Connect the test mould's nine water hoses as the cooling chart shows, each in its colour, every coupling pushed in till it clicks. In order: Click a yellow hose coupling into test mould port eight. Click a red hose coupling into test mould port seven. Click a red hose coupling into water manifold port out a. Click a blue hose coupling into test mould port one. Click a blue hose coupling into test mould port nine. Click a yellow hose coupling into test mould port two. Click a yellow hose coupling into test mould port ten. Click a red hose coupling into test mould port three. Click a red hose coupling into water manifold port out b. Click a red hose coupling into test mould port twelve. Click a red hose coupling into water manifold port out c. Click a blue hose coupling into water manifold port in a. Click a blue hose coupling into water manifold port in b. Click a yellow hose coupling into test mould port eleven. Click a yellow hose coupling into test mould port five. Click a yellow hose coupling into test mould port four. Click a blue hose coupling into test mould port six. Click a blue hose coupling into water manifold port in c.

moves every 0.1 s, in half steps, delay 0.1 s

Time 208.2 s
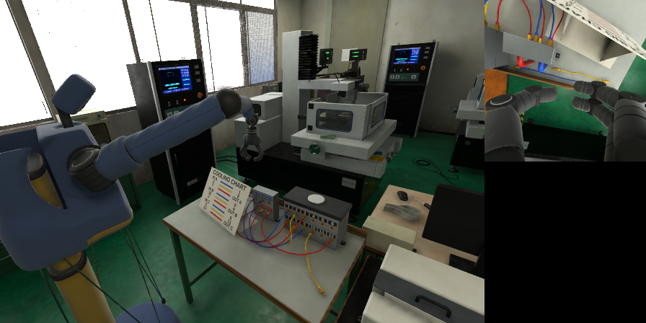C524 R510647589495600503412495548024t500476658i515523660m485523660e484539484

hold
hold
hold
hold
hold
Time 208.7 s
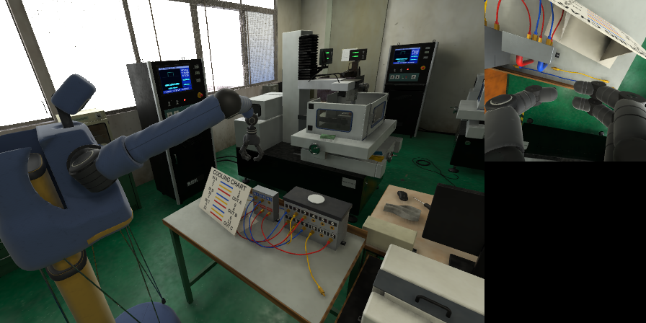C524 R509648590496600502412495548024t500476658i515523660m485523660e483539484

R486504511500492500500
R473514525499480497500
R457528542499466497500
R444538556499454497500
R436546566500448496500
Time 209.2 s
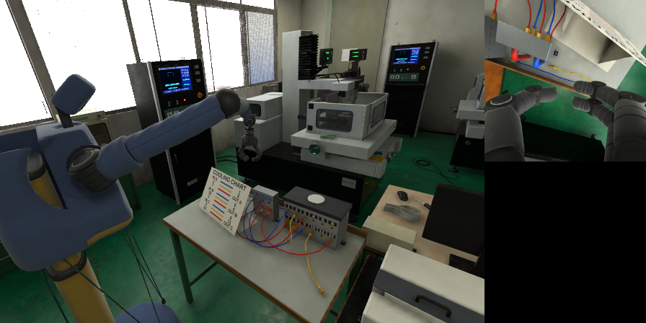C524 R505651595496600502407496535024t500476658i515523660m485523660e482540489

R431546572500446496500e471512581
R429548571500446496500e468514582
R429552571502448496500e467518579
R433558567502450496500e469528576
R436560566501452498500e468532573
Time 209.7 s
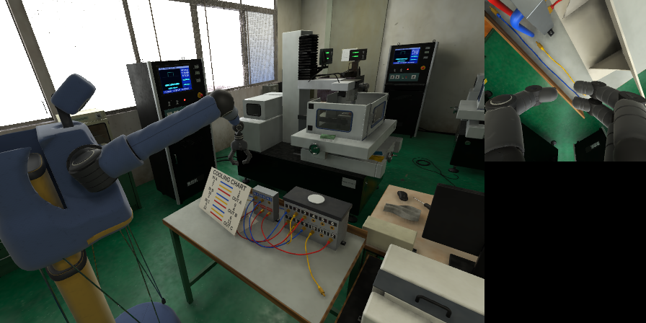C524 R488665613499600499401499488024t500476658i515523660m485523660e474543510

R438564562503454499500
R439572558503456499500
R444578554503456499500
R448584549503454499500
R453590543503456499500e477574558
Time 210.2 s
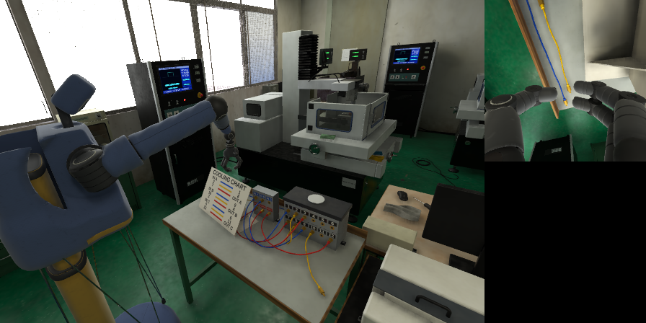C524 R473683629500600499415500448024t500476658i515523660m485523660e465552529

R457594538502462501500e482588551
R462598531502472501500e479584548
R469598526503482499500e483590538
R478596516e491598525
R487588510501498498500e494592519
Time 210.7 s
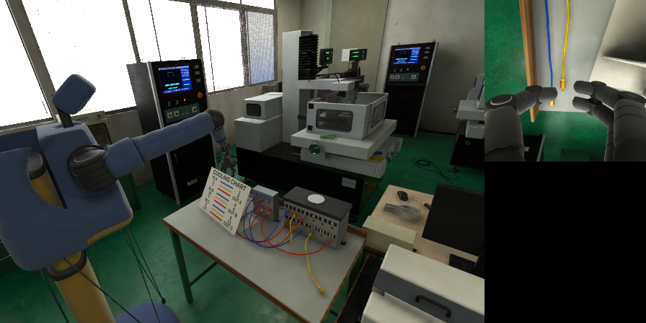C524 R462709639500600499435499424024t500476658i515523660m485523660e459571541

R495566502e493564516
R496540500
R498518499
hold
hold
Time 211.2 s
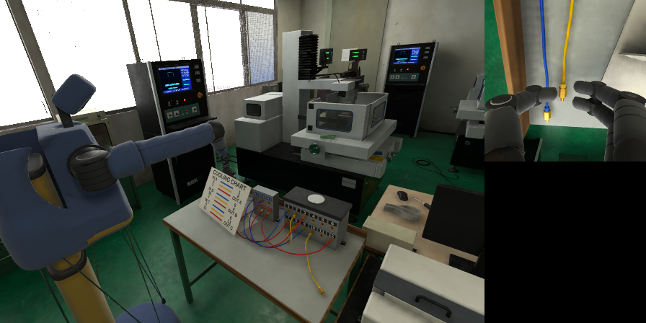C524 R461725640500600499436500423024t500476658i515523660m485523660e458585544

hold
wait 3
R499498497
hold
hold
R497498501
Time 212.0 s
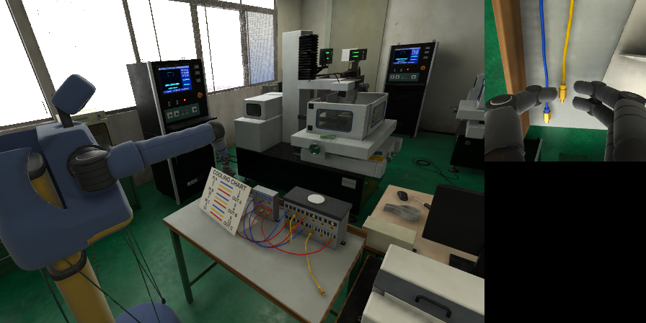C524 R461725640500600500436500424024t500476658i515523660m485523660e458585544

hold
hold
R496506500
R496514500
R496526500
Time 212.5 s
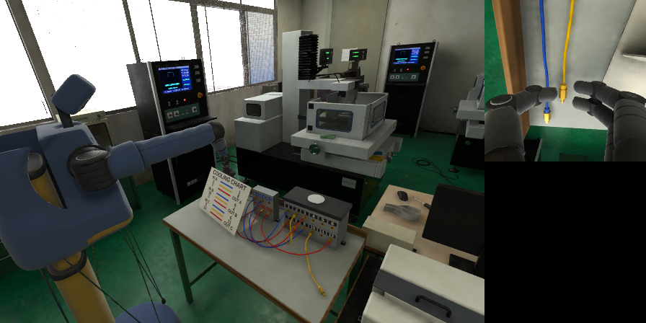C524 R461725640500600500436500424024t500476658i515523660m485523660e458585544

R496530500
R496526500
R496516500
R492506494500496500500
R488502488500492500500
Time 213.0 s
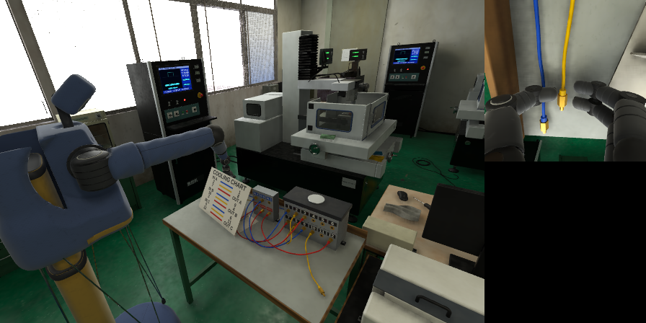C524 R461733640500600500436500424024t500476658i515523660m485523660e457590545

R490500489
R495502496
R497502501
hold
hold
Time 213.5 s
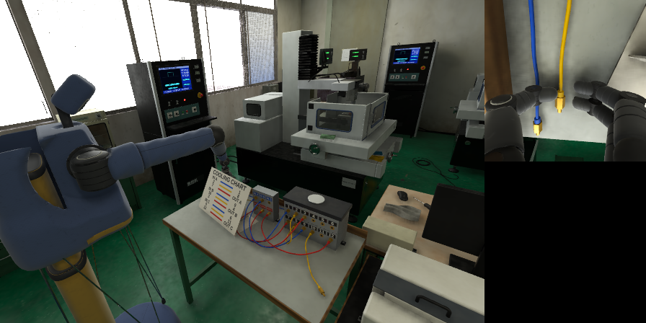C524 R460734639500600500438500421024t500476658i515523660m485523660e458590545

hold
Rt500504500i500496500m500495500
hold
Rt500504500i500496500m500495500
Rt500503500i500496500m500495500
Rt500503500i500496500m500495500
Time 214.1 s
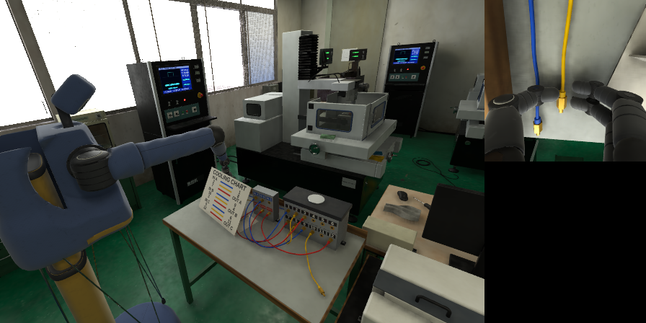C524 R460734639500600500438500421017t500479658i515519660m485519660e458590545

Rt500503500i500496500m500495500
R496498498t500498500i500496500m500495500
Ri500496500m500495500
Ri500496500m500500499
Ri500496500
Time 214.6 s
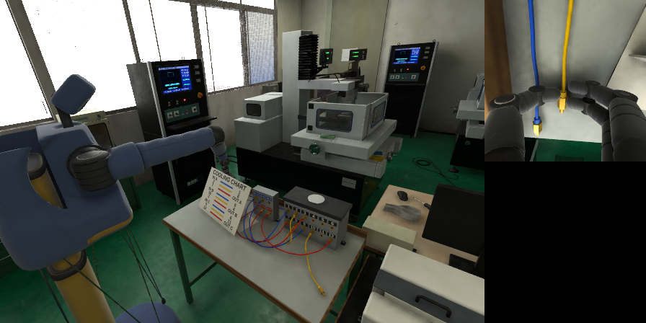C524 R460734639500600500438500421010t500480658i515513660m485512660e458590544

Ri500496500m500502500
Ri500496500
Rt500507498i500498499m500496499
Rt500505500i500498500m500497500
Rt500503500i500496500m500495500
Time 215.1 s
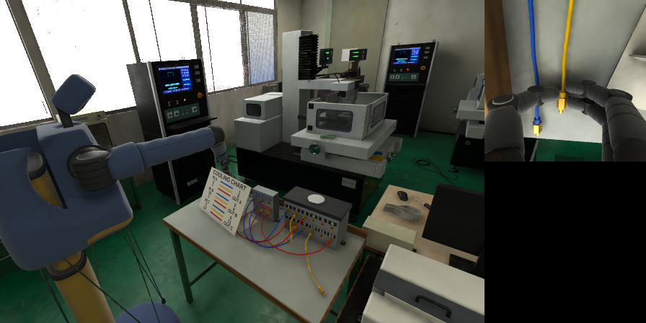C524 R460734639500600500438500421008t500480658i515508660m485513660e458591544

Rt500499500m500501500
Ri500495500
Rt500505498i500498498m500497498
R497492501
R498476499
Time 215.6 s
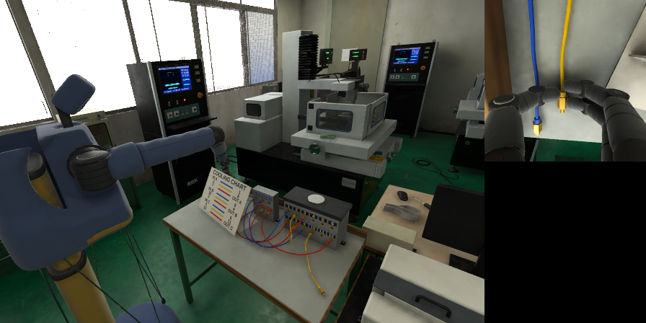C524 R460734639500600500438500421005t500481658i515506661m485513660e458590544

R498454499
R499430497t500504498i500497498m500496498
R502410495t500505498m500495498
R505394493500500500500i500496498e509432484
R510388493t500506498e508428482
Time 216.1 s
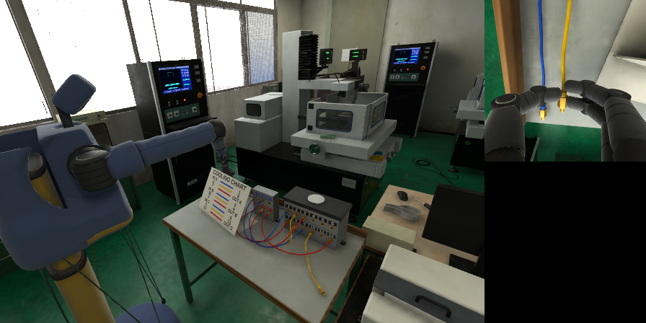C524 R460720638500600500438500421004t500483658i515507660m485512660e461581541

R516386489t500506497i500495497m500494497e506430481
R519388487t500507497m500493497e505432478
R522388484498504499500i500494497
R525388483t500508496m500492497
R523388482499506502500m500491496
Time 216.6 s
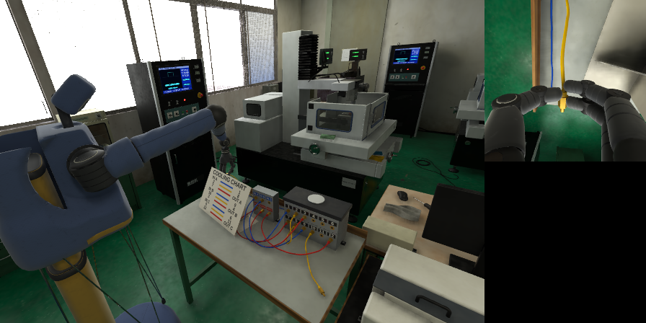C524 R465691635501600501437501422003t500484659i515507660m485512661e464560534

R524388480499506502500t500509495i500493496
R526388481497506501500
R526390481498508499500t500510495i500492496m500490495e491440481
R528392477498508499500e492440479
R529392474498508499500t500511494i500492495m500489494e493444477
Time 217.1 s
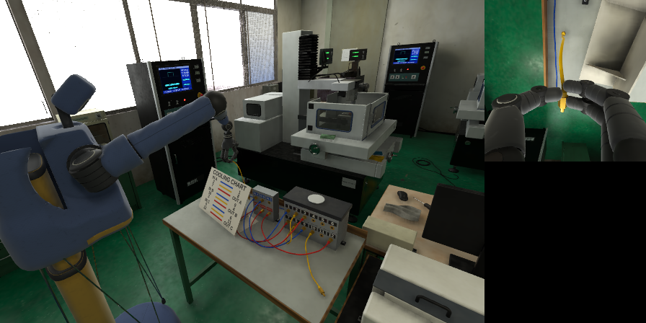C524 R472663630500600501433501426002t500484659i515506660m485512661e465543524

R530392472497508501500e493452477
R533394471497510501500t500512493i500491494m500488494e491454476
R533394469500510500500e492452474
R535396465500510500500t500513492m500487493e483440475
R537398462500512500500t500514492i500490494m500486493e476434476
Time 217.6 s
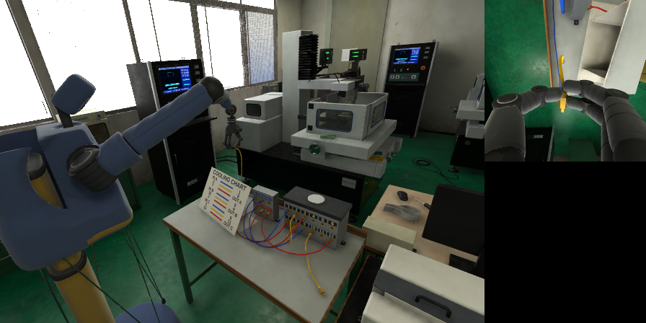C524 R480638623500600501428500431002t500484659i515505661m485512661e465528514

R537398462500514500500e478442475
R538400458499516502500t500515491i500489493e485456474
R542404455499516502500m500485492e481454474
R544408450500518500500t500516490i500488492m500484491e475448472
R543410442500518500500e481454468
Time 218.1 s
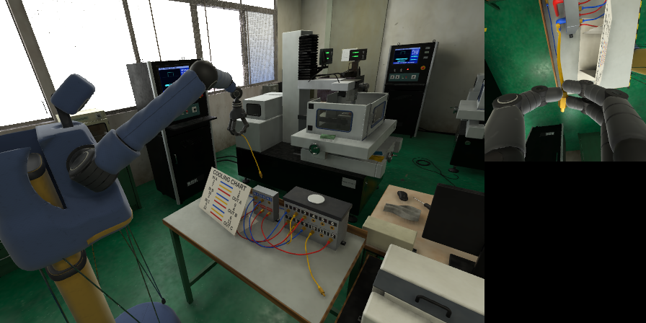C524 R492609611499600502419500441001t500484660i515505661m485512662e460511503

R542416435500518500500e491466461
R544428425500518500500e491464457
R543440416500518500500e486458452
R542450409498518499500
R541462402498520499500
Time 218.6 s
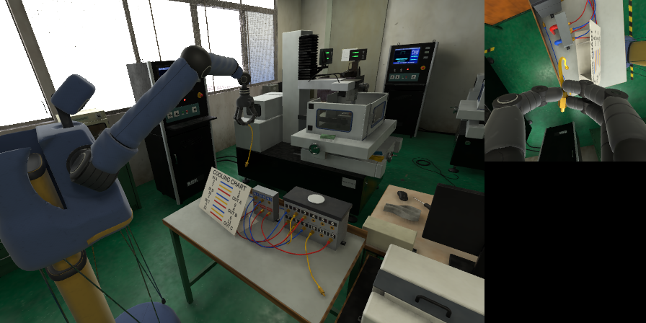C524 R505590593499600504410500456001t500484660i515504661m485512662e457498489

R538476399498520499500
R538488394498520499500
R532496392497520501500e519502421
R528502392499520502500e519506417
R521508393498522499500e519510412
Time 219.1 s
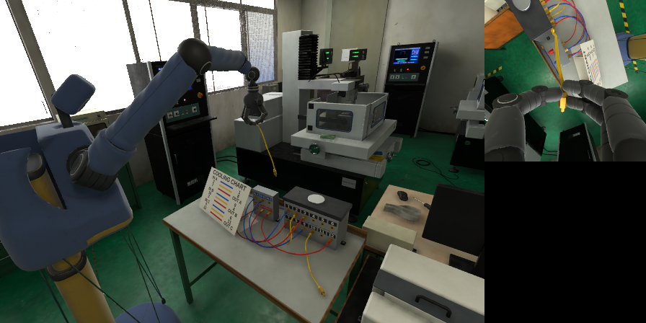C524 R515584569499600504404501471001t500484660i515504661m485512662e461496466

R515516393498522499500e521518409
R508522392498522499500e520522406
R504530392500522500500e519528403
R498534394500522500500
R491540397500524500500
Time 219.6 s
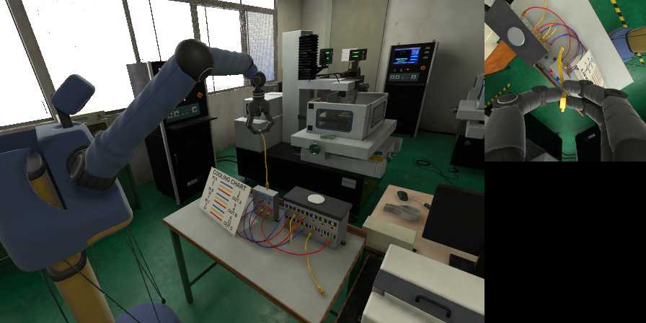C524 R521590537500600504400500492001t500484660i515504661m485512662e466499438

R485546400499524502500
R480550402499524502500e510546402
R478554405500524500500e506548402
R478556407500522500500e505554404
R480560411500522500500e505562410
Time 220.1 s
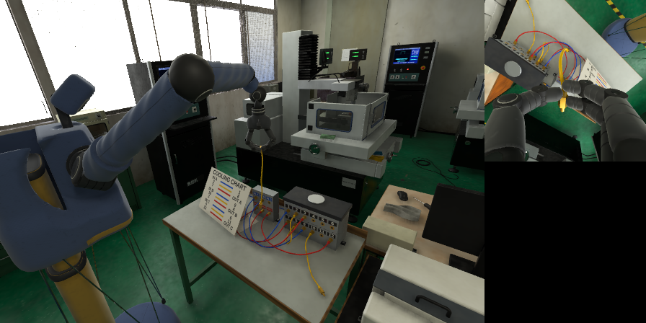C524 R518604511501600505401500514001t500484660i515504661m485512662e468511409

R486566413500522500500e503566414
R491572417500520500500e509580421
R496578424498518499500e512586429
R503588434497516501500e510580443
R509592445499516502500e509572456
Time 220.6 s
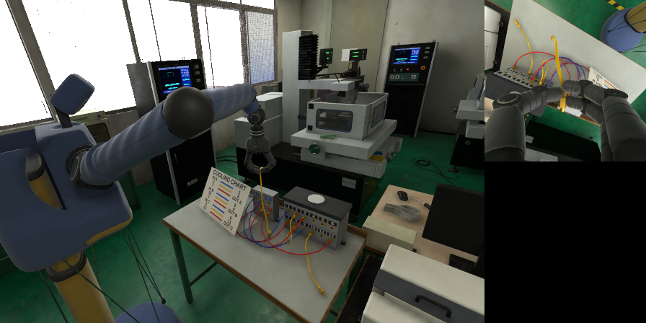C524 R516623488502600505406500533001t500484660i515504661m485512662e469529385

R518594455500516500500e508562466
R525598463498514499500e512556479
R533598471498512499500e515550491
R541596477499514497500
R550592481501514498500
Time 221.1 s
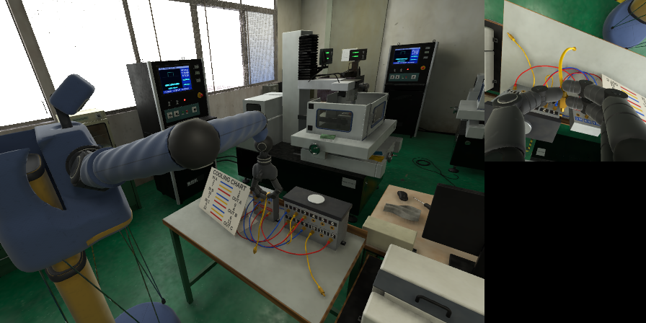C524 R523649477501600504411499545001t500484660i515504661m485512662e472545378

R558592482501512498500
R566586485501512498500
R571580492501512498500
R576576496503514499500e531522549
R580574498503514499500e532522556
